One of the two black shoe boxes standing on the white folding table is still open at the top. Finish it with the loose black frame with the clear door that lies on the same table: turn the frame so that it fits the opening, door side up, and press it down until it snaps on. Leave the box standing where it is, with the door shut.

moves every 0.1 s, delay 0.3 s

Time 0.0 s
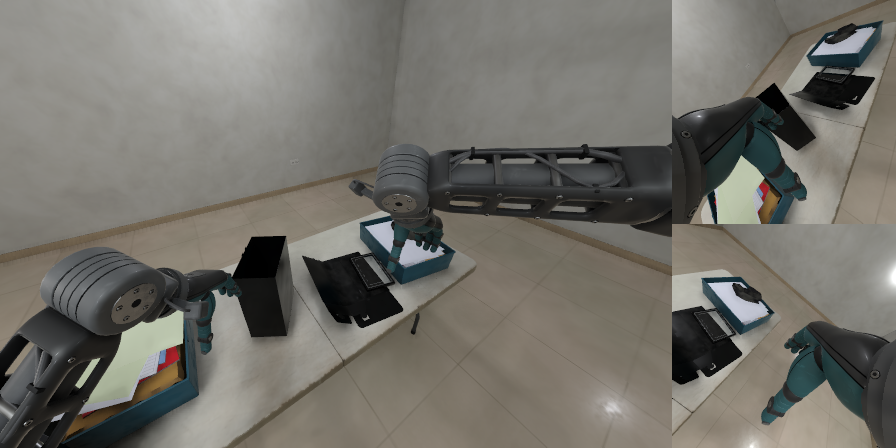C533 R538576342498600501575501566096t515488623i521606624m504606625r487607622e602524286 L445594318501600501495501400096t515512623i521394624m504394625r487393622e408597226 E466532

hold
B503500500
B509500500
B519500500
B529500500
B538500500
B545500500
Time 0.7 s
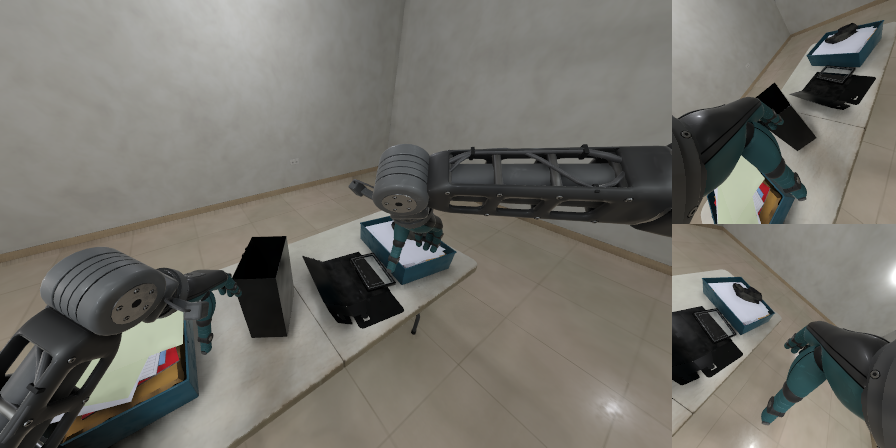C533 R538577342498600501575501566096t515488623i521606624m504606625r487607622e602524285 L445595318501600501495501400096t515512623i521394624m504394625r487393622e409597226 E466532

B552499500
B558499500
B563500500
B566500500
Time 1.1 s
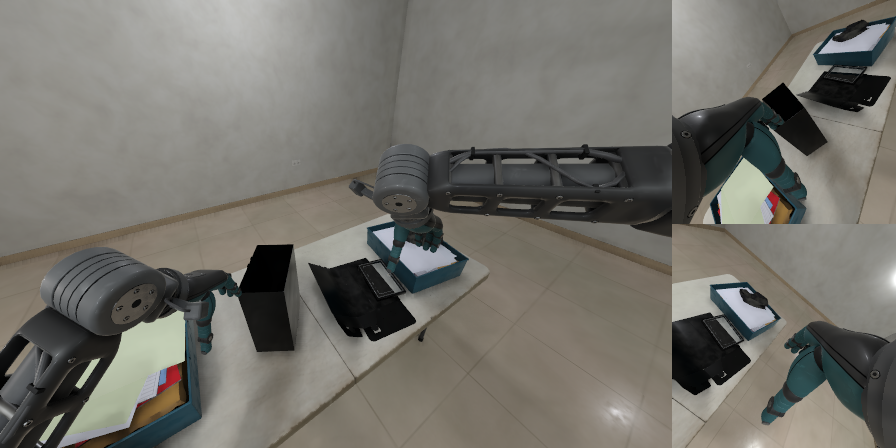C533 R538577342498600501575501566096t515488623i521606624m504606625r487607622e603524283 L445595318501600501495501400096t515512623i521394624m504394625r487393622e410597224 E466532

B568500500
B569500500
B568499500
B566499500
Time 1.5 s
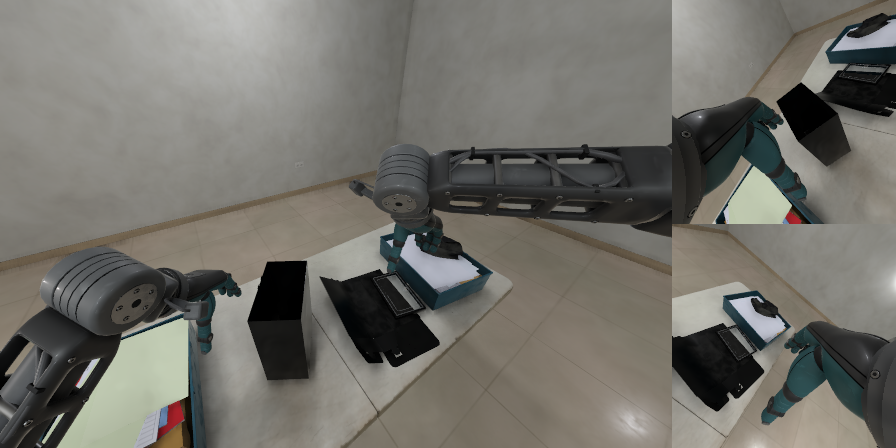C533 R538576342498600501575501566096t515488623i521606624m504606625r487607622e604524283 L445594318501600501495501400096t515512623i521394624m504394625r487393622e410597223 E466532

B562500500
B558500500
B552500501
B545500500
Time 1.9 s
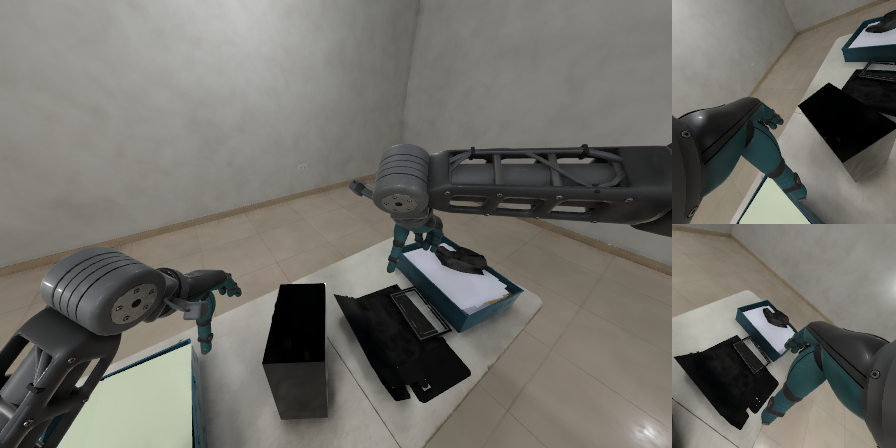C532 R538576342498600501575501566096t515488623i521606624m504606625r487607622e604524283 L445594318501600501495501400096t515512623i521394624m504394625r487393622e410597223 E466532

B537499500
B529500500
B520500500
B511500500
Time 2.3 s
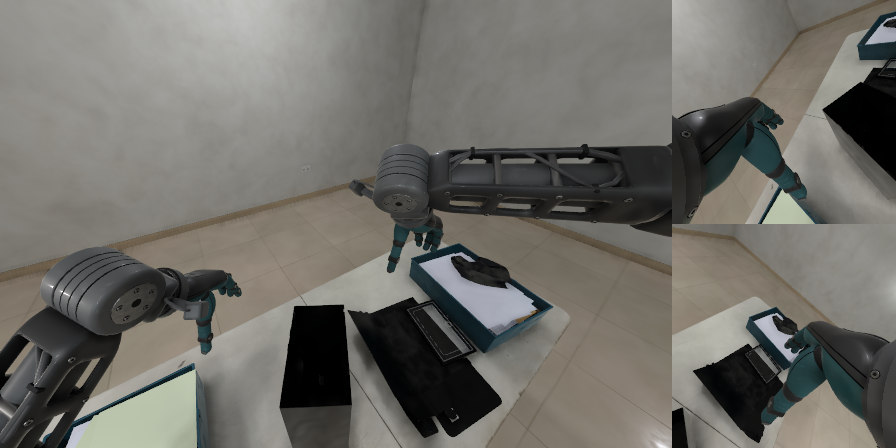C532 R538576342498600501575501566096t515488623i521606624m504606625r487607622e603524284 L445594318501600501495501400096t515512623i521394624m504394625r487393622e410597224 E466532

hold
hold
hold
hold
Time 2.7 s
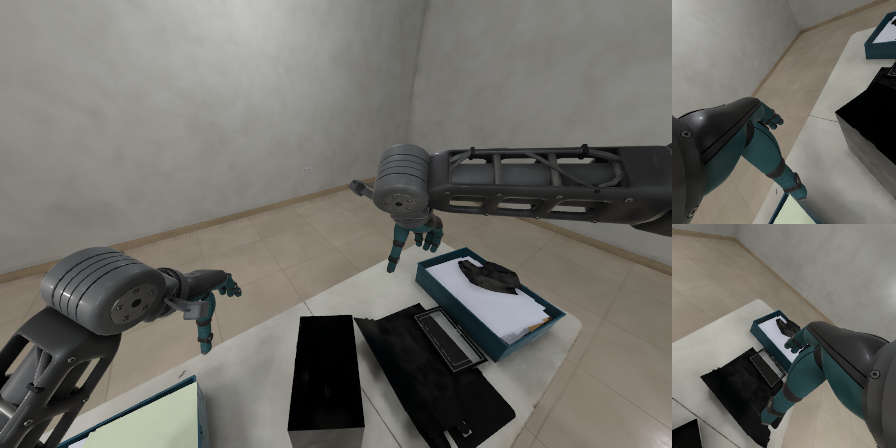C532 R538576342498600501575501566096t515488623i521606624m504606625r487607622e602524285 L445594318501600501495501400096t515512623i521394624m504394625r487393622e409597226 E466532

hold
hold
hold
hold
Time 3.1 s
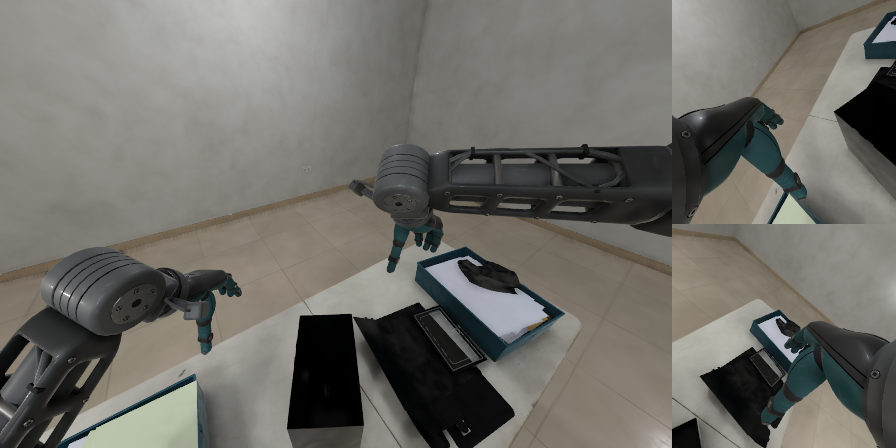C533 R538576342498600501575501566096t515488623i521606624m504606625r487607622e602524286 L445594318501600501495501400096t515512623i521394624m504394625r487393622e408597226 E466532

Re502506505
Re504512509
Rt500502501i500498501m500498500r500498500e504514511
R504501501502500498500t500512501i500488501m500488500r500488500
R511503503504499496500t500511501e504496494
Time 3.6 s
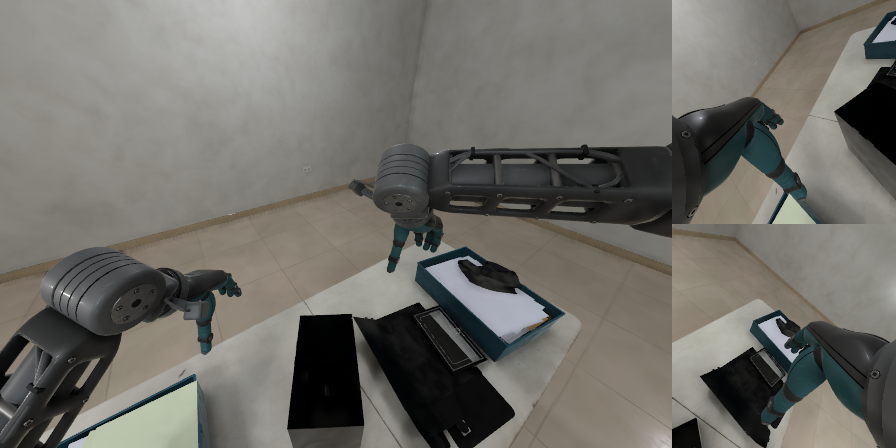C533 R538576342498600501575501566096t515488623i521606624m504606625r487607622e602525287 L445594318501600501495501400096t515512623i521394624m504394625r487393622e408597226 E466532

R522505506507497491500t500513500i500488500m500488500r500489500e507490485
R533507508511496486500t500511500i500489500m500488500r500488500e513496485
R542510510515496484500t500513500i500488500m500488500r500488500e517496481
R548512511517495483500t500514500i500488500m500488500r500488500e521498479
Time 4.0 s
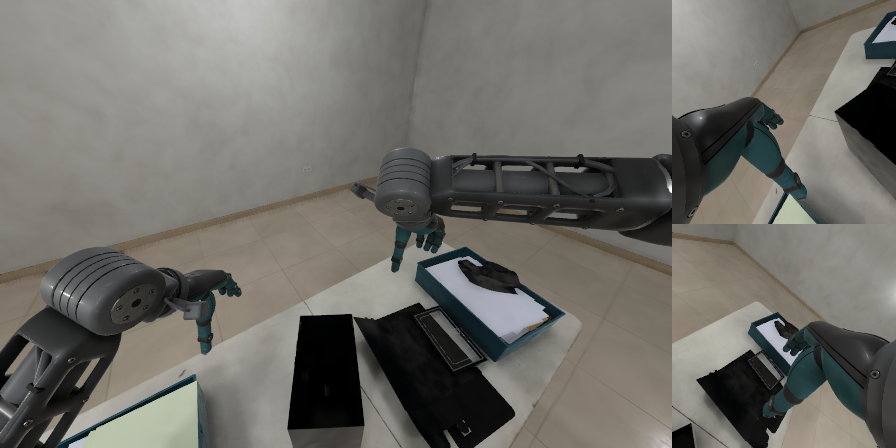C533 R540577343501600504574497567084t515497624i521595626m504597625r488597622e604528288 L445594318501600501495501400096t515512623i521394624m504394625r487393622e408597226 E466532

R552514512517494483500t500512500i500489500m500488500r500488500e526506480
R553517514516494485500t500510500i500488500m500488500r500488500e529512481
R550523516514496490500t500509500i500488500m500488500r500488500e525513484
R546529519512498495500t500509500i500494500m500493500r500495500e519511489
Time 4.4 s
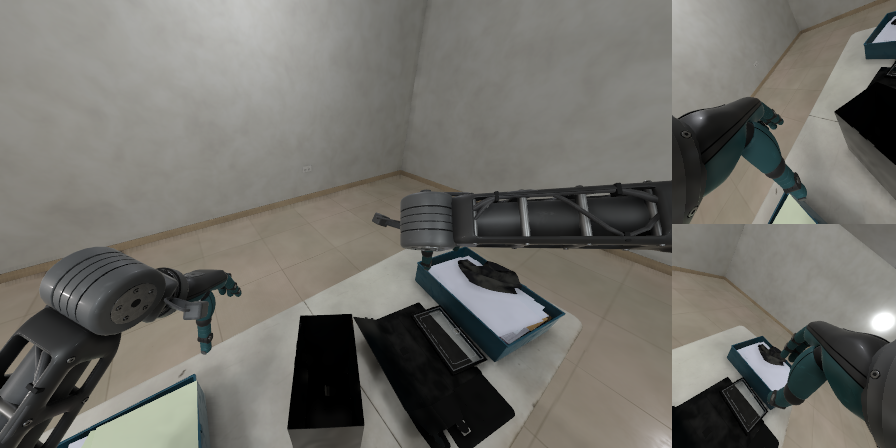C533 R558581348523594524566467568056t515512624i521582626m504583625r488583622e611526280 L445594318501600501495501400096t515512623i521394624m504394625r487393622e408597226 E466532

R540535524510500499500t500508500i500495500m500495500r500495500e515518500
R534540527507503503500t500503500i500497500m500496500r500496500
R530545529503506505500i500498500m500499500
R527548529501507505500t501511497i500492498m500495499
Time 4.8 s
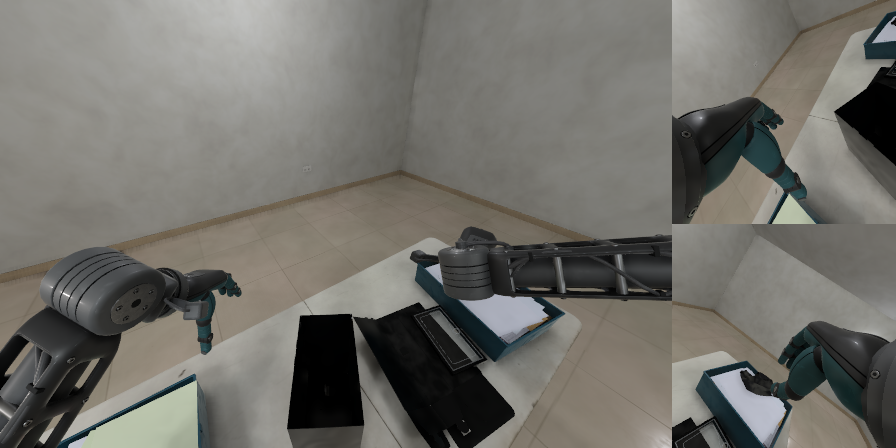C533 R581590355535582545554444562030t515524624i521568626m504569625r488570622e622532273 L445595318501600501495501400096t515512623i521394624m504394625r487393622e408597226 E466532

R524550527500508505500t500501500i500499500m500499500e502536525
R522552524499510505500i500501500e502542524
R520553522497510504500
R519554519496510504500
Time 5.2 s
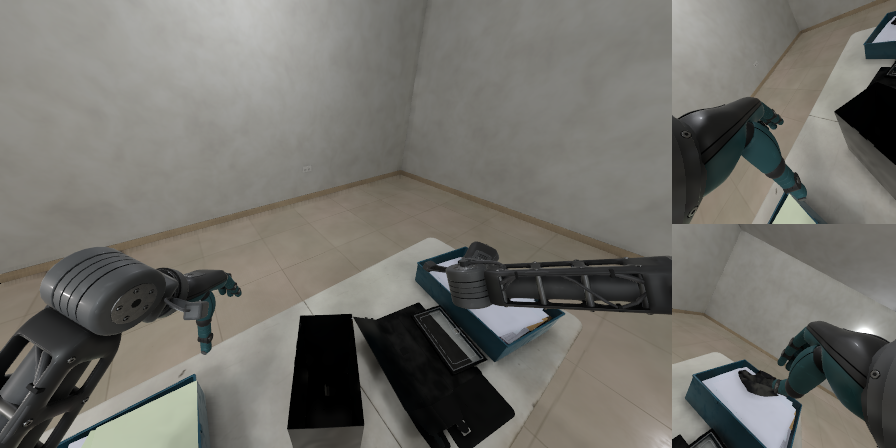C533 R594609367533582547561443555022t515529624i521564625m504566625r488566622e626544280 L445594318501600501495501400096t515512623i521394624m504394625r487393622e408597226 E466532

R516546513497509503500
R514536507498507502500
R512530505498506501500e504569490
R510530505497506501500e496559493
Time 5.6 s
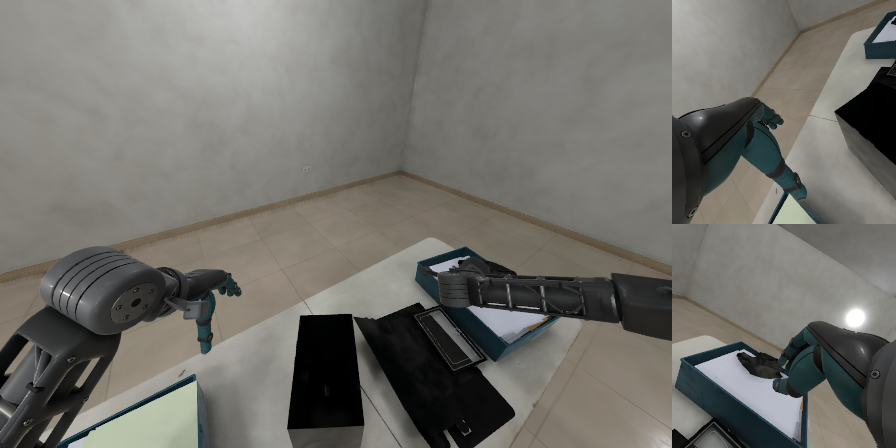C533 R603632377534586539572450547022t515529624i521565625m504565625r488566622e628566288 L445594318501600501495501400096t515512623i521394624m504394625r487393622e408597226 E466532

R509538504497508501500e489552496
R513549502496510501500e483551498
R515557499494511501500e479546499
R515557496494511501500
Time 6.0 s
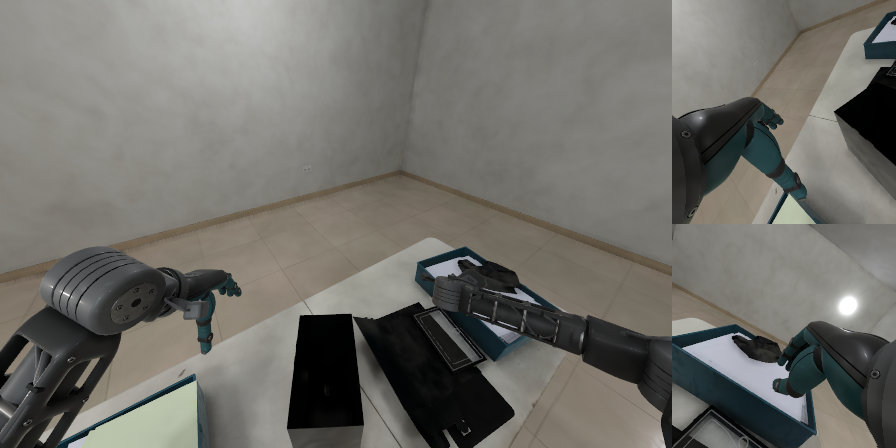C533 R608647379535588531578454542022t515528624i521565625m504565625r488566622e629595286 L445594318501600501495501400096t515512623i521394624m504394625r487393622e408597226 E466532

R512553496496509500500
R509548497497507500500
R505536498498504500500
R503524499
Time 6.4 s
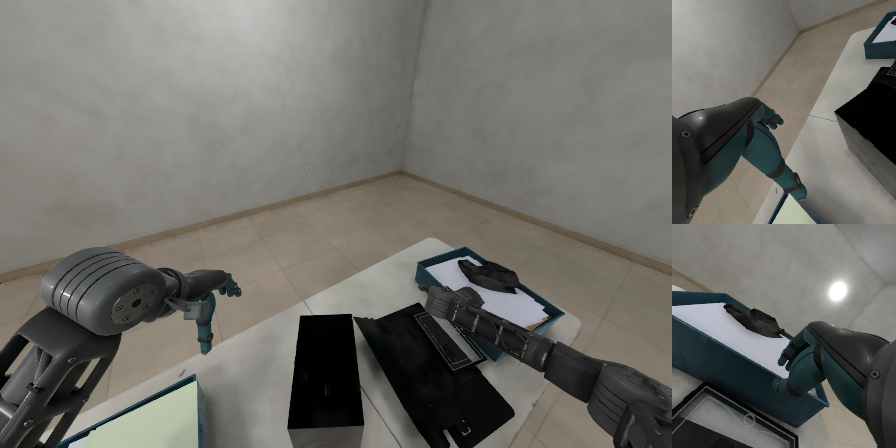C533 R614670378538591518585458532022t515528624i521565625m504565625r488566622e621615285 L445595318501600501495501400096t515512623i521394624m504394625r487393622e408597226 E466532

R504511501m500504501
R504503501
Rm500505501
Rm500505501
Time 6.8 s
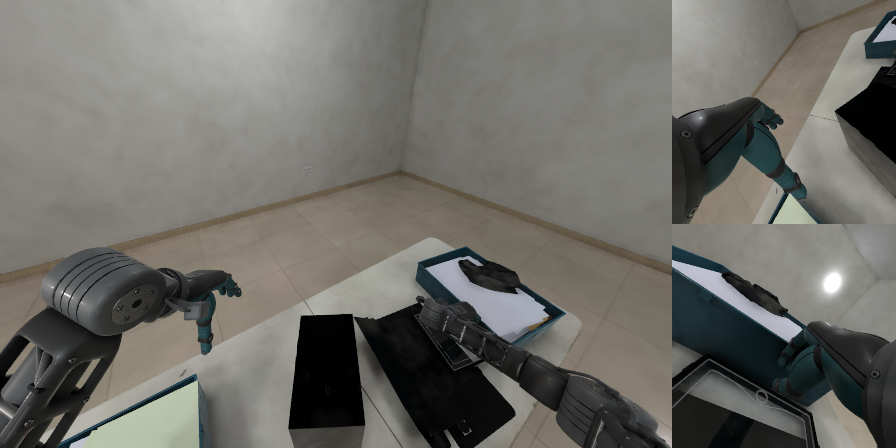C533 R616687377539591512587459528020t515528624i521565625m504562625r488566622e613624286 L445595318501600501495501400096t515512623i521394624m504394625r487393622e409597226 E466532

Rm500506501
R499499500500496500500
R492498499500489498500m500506501
R490497499500482497500
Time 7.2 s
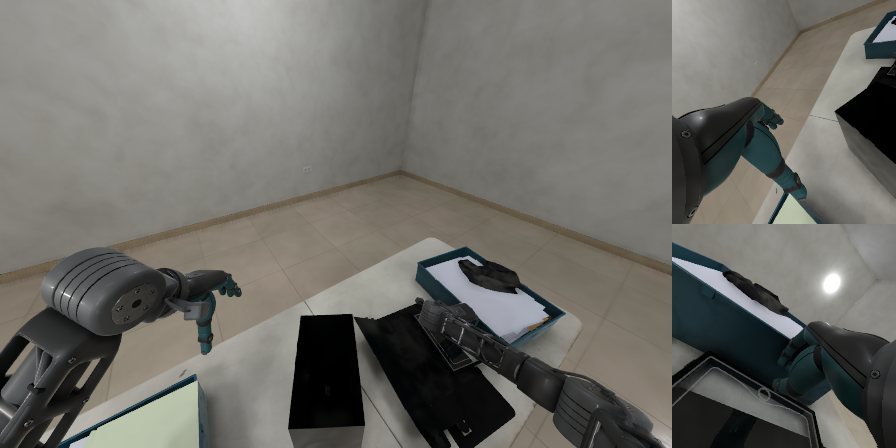C533 R616688377540591513587458528021t515528624i521565625m504563625r488566622e613625286 L445595318501600501495501400096t515512623i521394624m504394625r487393622e409597226 E466532

R491498500500476496500
R494499501499471494500m500498500e528471493
R496500500499468493500m500496499e527464497
R498501501498467493500
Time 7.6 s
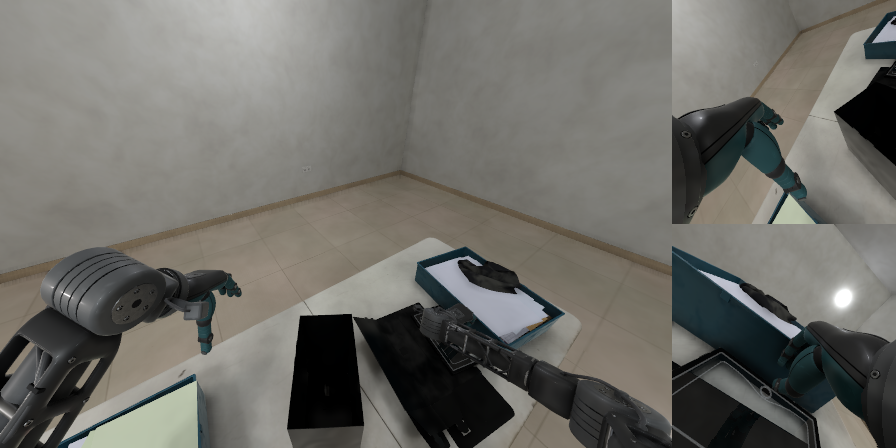C533 R613687377540589521578455544024t515528624i521565625m504569626r488566622e616622284 L445595318501600501495501400096t515512623i521394624m504394625r487393622e408597226 E466532

R499503502496466494500
R500504503495466494500
R502503503495467493500
R503504502494470493500
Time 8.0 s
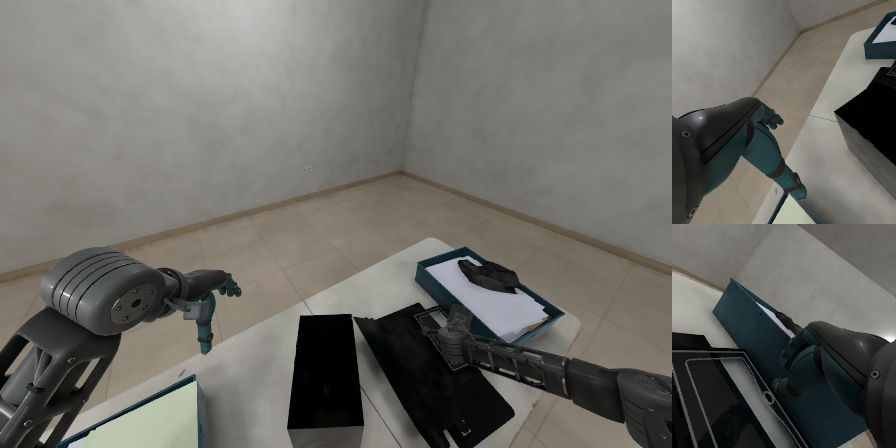C533 R611687378536586537543450575022t515528624i521565625m504566625r488566622e627609281 L445594318501600501495501400096t515512623i521394624m504394625r487393622e408597226 E466532

R503504502494474495500
R503504502495477496500
R504504502495478496500
R504503501495481496500
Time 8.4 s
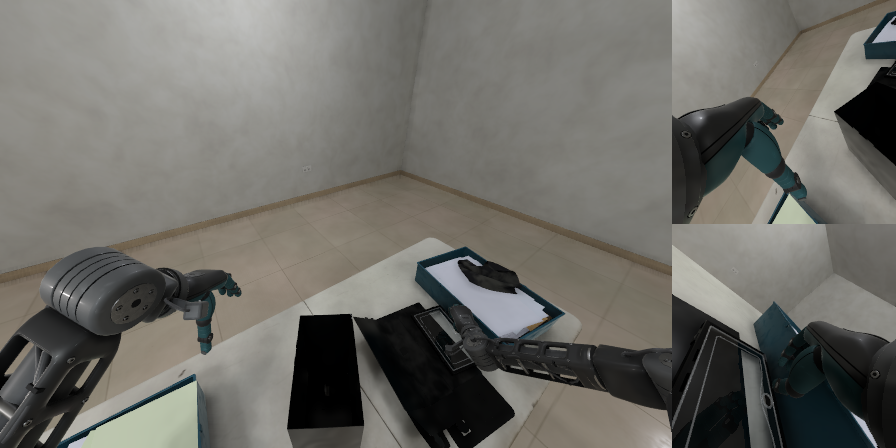C533 R611689380525586544498455589022t515528624i521565625m504565625r488566622e632593283 L445594318501600501495501400096t515512623i521394624m504394625r487393622e408597226 E466532

R504503501495483497500
R502503501497489498500
R501501500499496499500
R500500500500499500500
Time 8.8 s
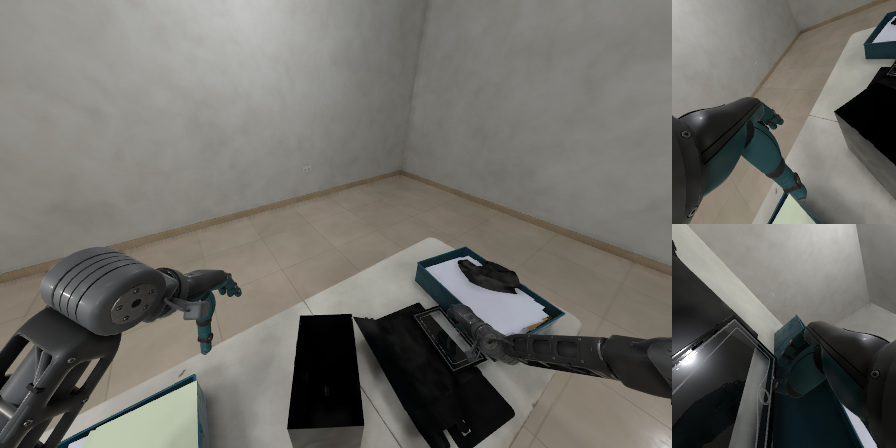C533 R612690380517588544468462587022t515528624i521565625m504565625r488566622e632587284 L445594318501600501495501400096t515512623i521394624m504394625r487393622e408597226 E466532

hold
hold
R500506501499500500500
R501513501498501500500
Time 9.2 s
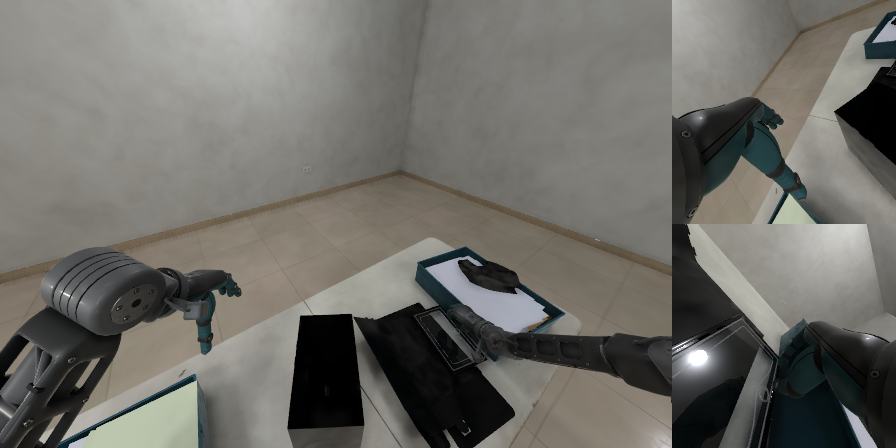C533 R613691380515589544461465585022t515528624i521565625m504565625r488566622e632587284 L445594318501600501495501400096t515512623i521394624m504394625r487393622e408597226 E466532

R501514500498501500500
R501512501
R500509501
R499507500
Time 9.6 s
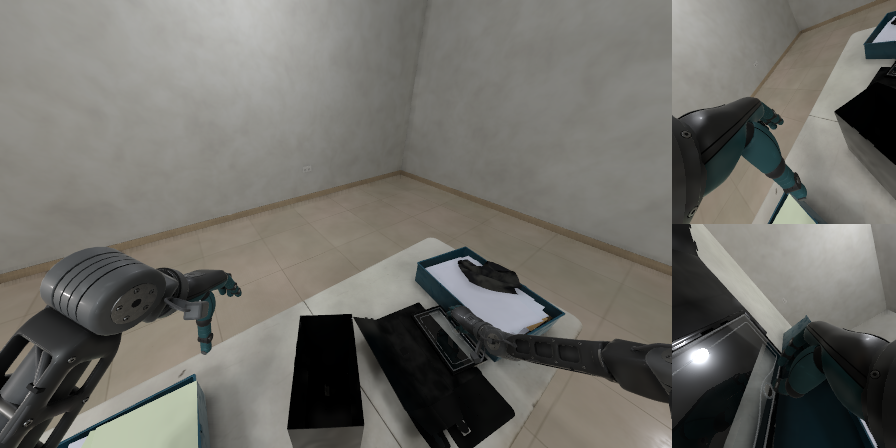C533 R613695381515590542462466586022t515528624i521565625m504565625r488566622e632591283 L445594318501600501495501400096t515512623i521394624m504394625r487393622e408597226 E466532

R497504499500501500500
R493501498500502501500
R486500495500504502500
R481500494501506503500t501500500
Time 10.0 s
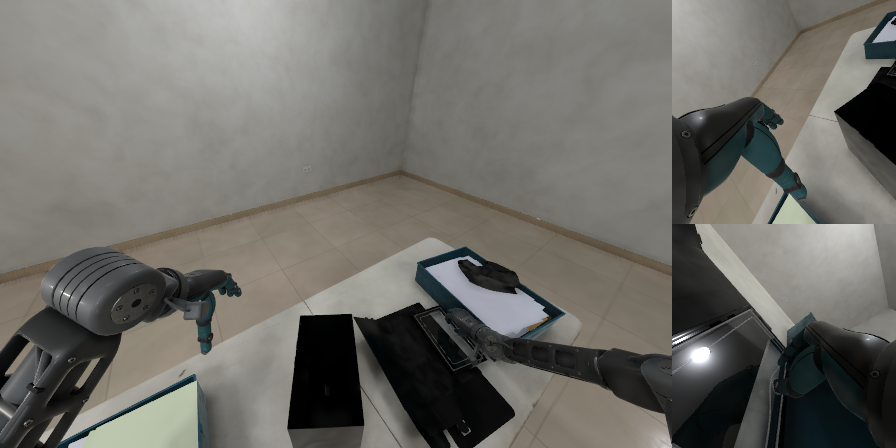C533 R613698381515590541462467586022t515528624i521565625m504565625r488566622e632596282 L445594318501600501495501400096t515512623i521394624m504394625r487393622e408597226 E466532

R482500494502513505500
R486499495503520507500
R492499496504527508500
R498498498504531508500
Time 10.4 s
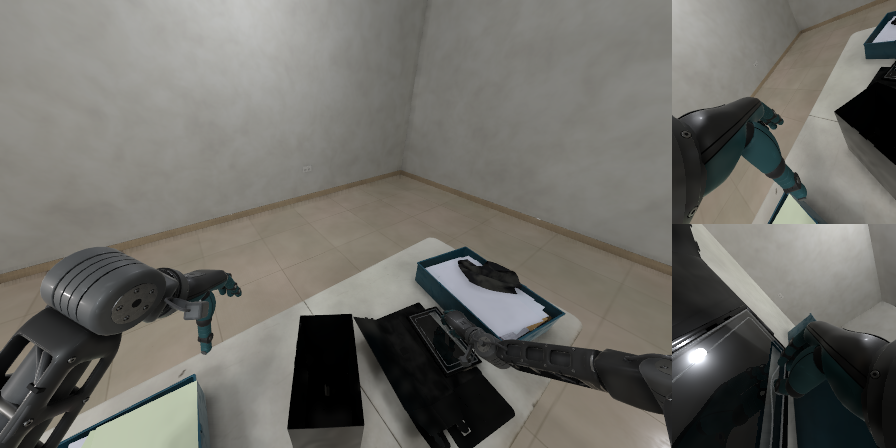C533 R607698379515590541470464589022t515528624i521565625m504565625r488566622e632596282 L445594318501600501495501400096t515512623i521394624m504394625r487393622e408597226 E466532

R502499499503533507500
R504499500503534506500
R505500499502534506500
R505500499502534506500e481530502
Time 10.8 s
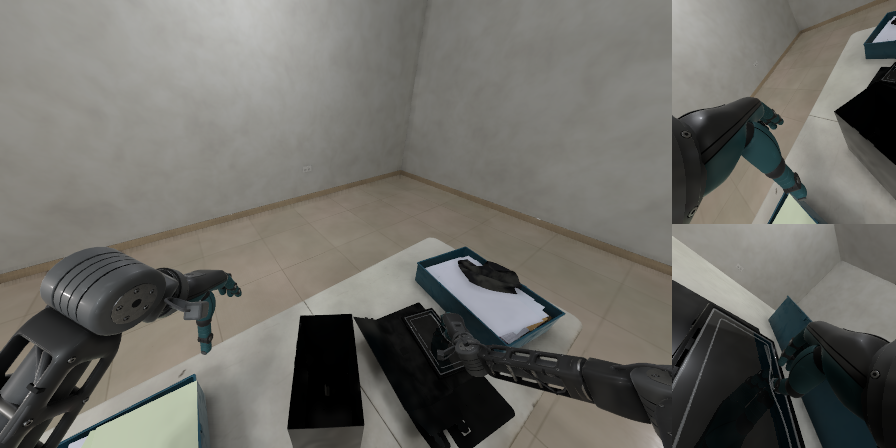C533 R605698377521590538513458590022t515529624i521565625m504565625r488566622e630602281 L445594318501600501495501400096t515512623i521394624m504394625r487393622e408597226 E466532

R504500500501532506500e478528505
R503500500500530506500e477526505
R504500499499528505500
R504500499499525505500
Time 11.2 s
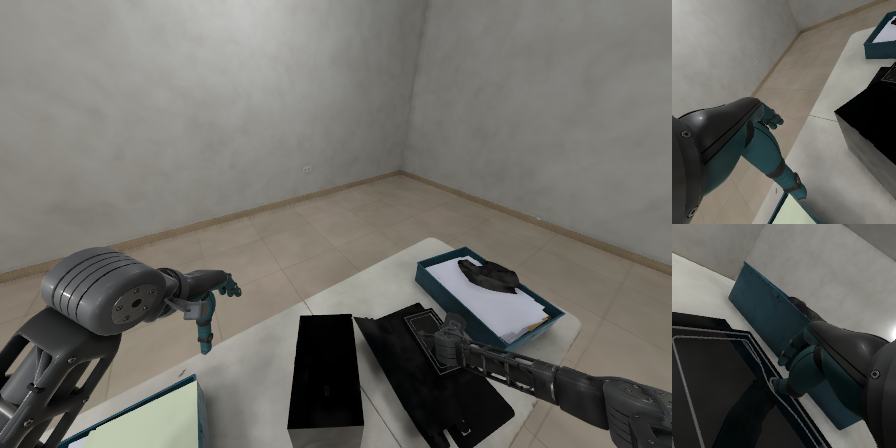C533 R607698376529592528559460570022t515529624i521565625m504565625r488566622e624615281 L445595318501600501495501400096t515512623i521394624m504394625r487393622e408597226 E466532

R503501500499522505500
R502501500499519504500
R501500499499511502500
hold
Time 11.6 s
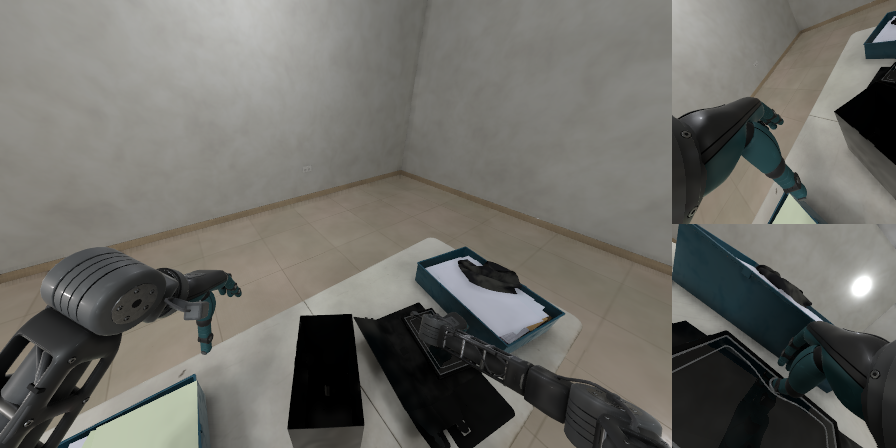C533 R608698375529595514585468541022t515529624i521565625m504565625r488566622e615625283 L445595318501600501495501400096t515512623i521394624m504394625r487393622e408597226 E466532

hold
hold
hold
hold
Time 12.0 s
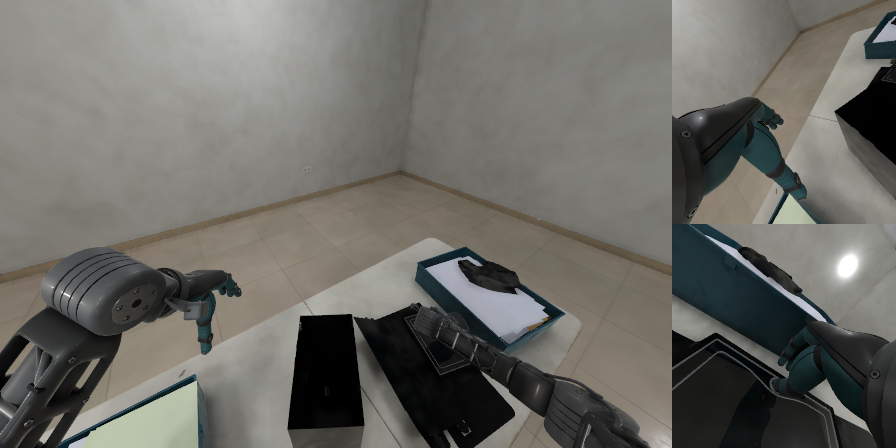C533 R609698375528596509591471529022t515529624i521565625m504565625r488566622e609628285 L445595318501600501495501400096t515512623i521394624m504394625r487393622e408597226 E466532

R501501501498502505500
R502503502497503510500
R503504502497502511500
R503505501497501511500
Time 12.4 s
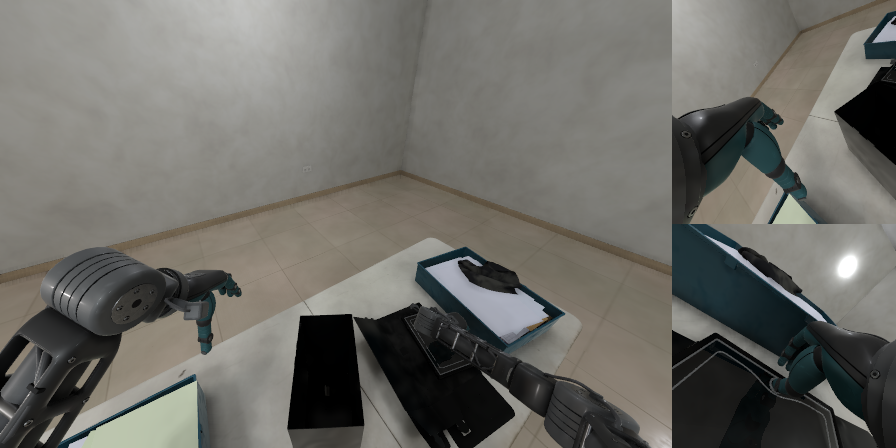C533 R609699375527596509591471529022t515529624i521565625m504565625r488566622e609628285 L445595318501600501495501400096t515512623i521394624m504394625r487393622e408597226 E466532

R502505500497501510500
R502505500497501508500
R501503500498500505500
R500502500
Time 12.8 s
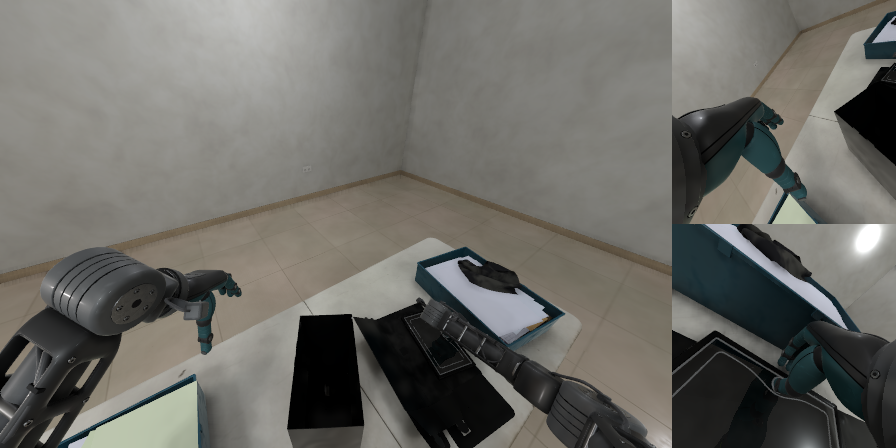C533 R609701375511599504596488527022t515529624i521565625m504565625r488566622e611627285 L445595318501600501495501400096t515512623i521394624m504394625r487393622e408597226 E466532

hold
hold
Ri500495500m500496500r500495500
R499502499
R498501499i500495500m500496500r500494500
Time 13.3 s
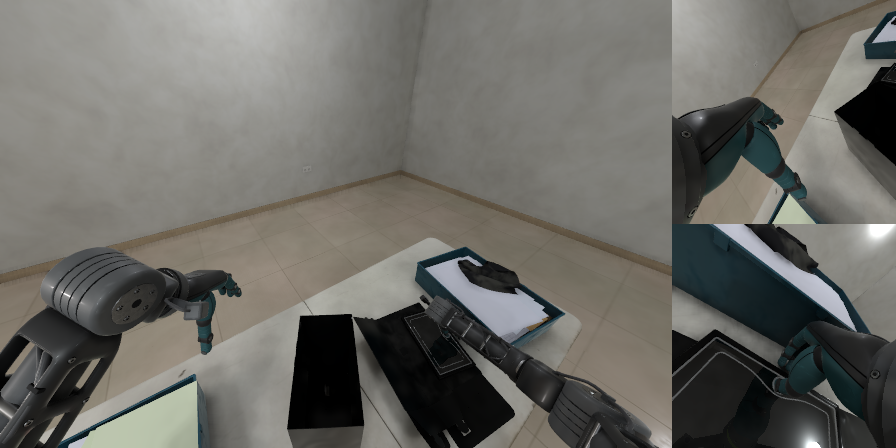C533 R609701375505600501596495527021t515529624i521565625m504565625r488566622e611626285 L445595318501600501495501400096t515512623i521394624m504394625r487393622e408597226 E466532

Ri500495500m500495500r500494500
R498501499i500495500r500494500
Ri500495500m500495500r500494500
Ri500495500m500495500
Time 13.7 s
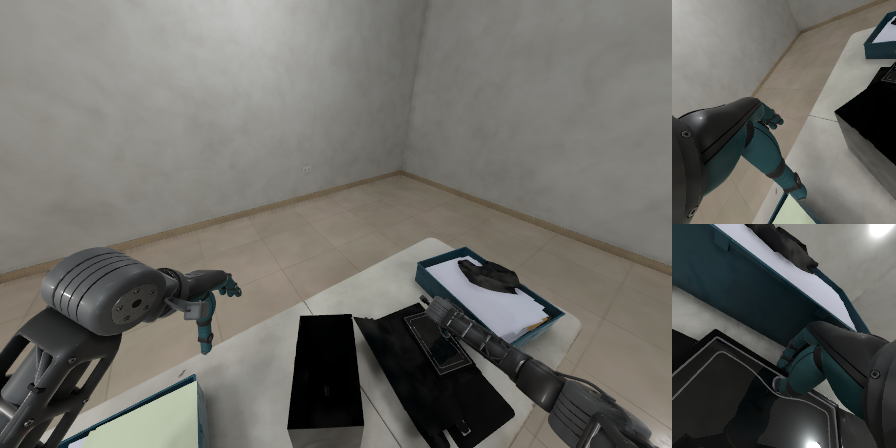C533 R609701375505600501596495527016t515530624i521560625m504561625r488560622e611626285 L445595318501600501495501400096t515512623i521394624m504394625r487393622e408597226 E466532

Ri500497500m500495500r500500499
R500502499i500500499m500495500
Rt501510498i500494498m500498499r500498499
R499502499t503529490i499484493m501494496r501497499
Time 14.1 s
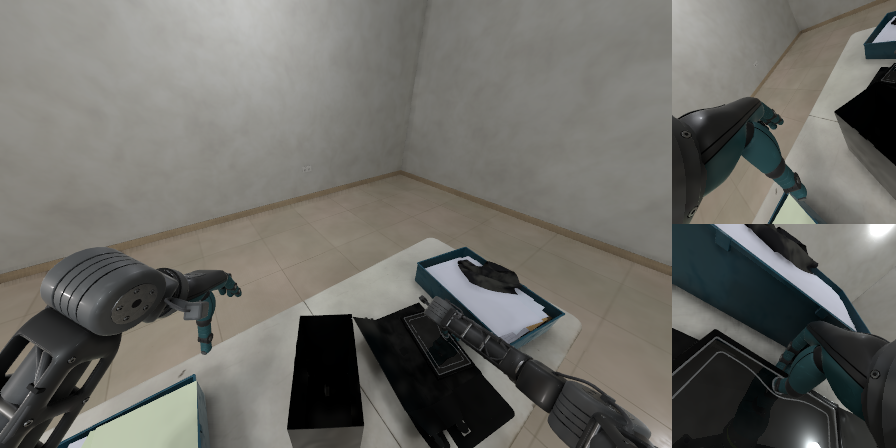C533 R609701375505600501596495527012t515529624i521555626m504555625r487555622e611627285 L445595318501600501495501400096t515512623i521394624m504394625r487393622e408597226 E466532

Rt506544478i498475488m501489493r501495498
Rt506546474i497474485m501487492r501494497
R501501500i496472484m501486492
hold
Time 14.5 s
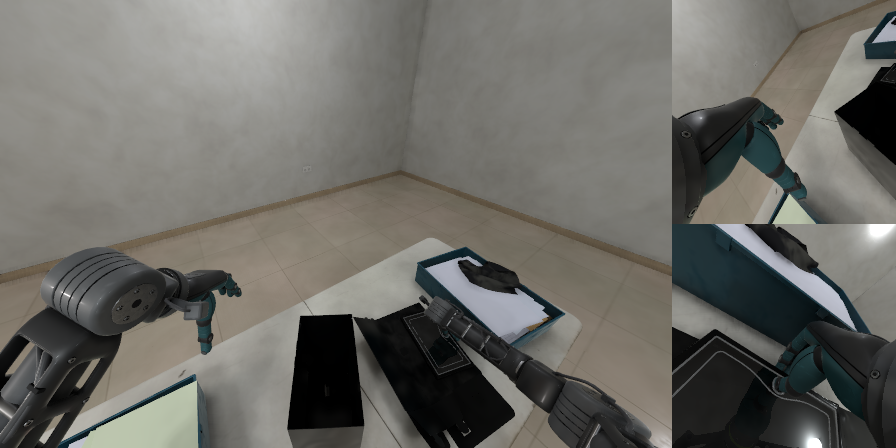C533 R608701375505600501596495527006t515532624i522553625m504554625r488554621e611627285 L445595318501600501495501400096t515512623i521394624m504394625r487393622e408597226 E466532

Lt500495501i500505501m500506500r500506500
R501499499i497472485 Lt500489501i500512501m500512500r500512500
R500496500 L498500500t500488501i500514501m500512500r500512500
R499489500 L497501499500499499500t500487500i500512500m500512500r500512500
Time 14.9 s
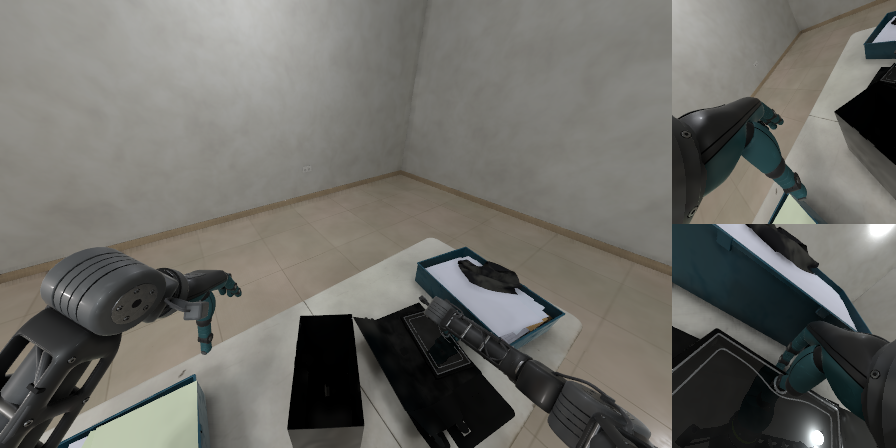C533 R609701375505600502596495527005t515533624i521553625m501553624r488553621e611627285 L445595318501600501495501400096t515512623i521394624m504394625r487393622e408597226 E466532

R498480500 L495501499500498499500t500488500i500511500m500512500r500512500
R497469499i497470483r501497499 L494502500500498499500t500495500i500502500m500502500r500507500
R495459499 L492502500500498499500t501478499i500512500m500507500r500506500
R494453499 L490503499500497499500t500494500i500502500m500502500
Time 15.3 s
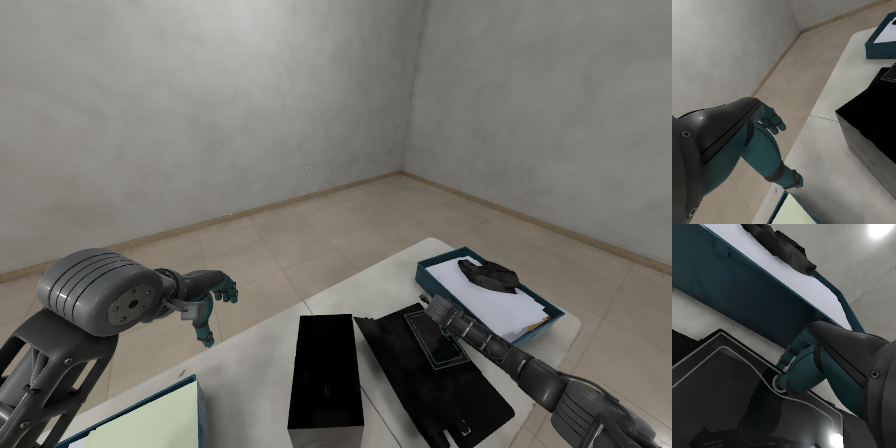C533 R608698375505600502596495527005t516533624i521554626m501552624r488552620e612626285 L444595318502600501496501400072t515497624i521411626m504409625r488408622e408597226 E466532

R493451499 L489503499500497499500t501477497i500513499m500509499
R492452498e511480504 L487503499500496498500t499508500i500498500m500502500
R489454497e508481506 L485503499500496498500
R482457495 L484504498500496498500t499513501i500494500
